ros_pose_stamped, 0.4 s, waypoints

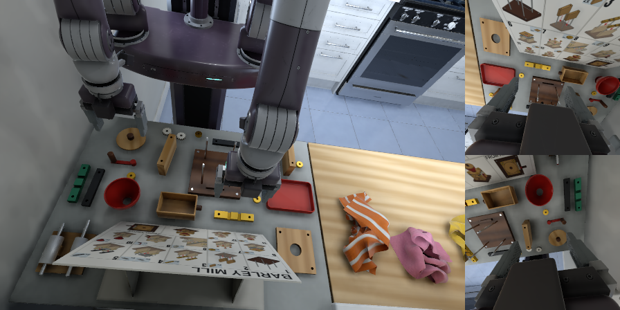R 322 -138 243, 0 0 -100, 0 -100 0, 94. L 465 163 250, 0 0 -100, 0 -100 0, 94. Base. Camera 684 82 716, -56 10 -83, -5 99 15
right_pose: {position: {x: 0.3218, y: -0.1375, z: 0.2431}, orientation: {x: 1.000, y: 0.000, z: -0.001, w: 0.000}}
right_gripper: {position: 0.0940}
left_pose: {position: {x: 0.4648, y: 0.1630, z: 0.2499}, orientation: {x: 1.000, y: 0.000, z: -0.001, w: 0.000}}
left_gripper: {position: 0.0940}
base: {forward: 0.0000, left: 0.0000, turn_left: 0.000}

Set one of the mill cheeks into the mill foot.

right_pose: {position: {x: 0.2987, y: -0.0911, z: 0.1661}, orientation: {x: 0.999, y: -0.035, z: 0.002, w: -0.002}}
right_gripper: {position: 0.0540}
left_pose: {position: {x: 0.4028, y: 0.2115, z: 0.2159}, orientation: {x: 1.000, y: 0.000, z: 0.000, w: 0.000}}
left_gripper: {position: 0.0540}
base: {forward: -0.0003, left: 0.0000, turn_left: 0.000}
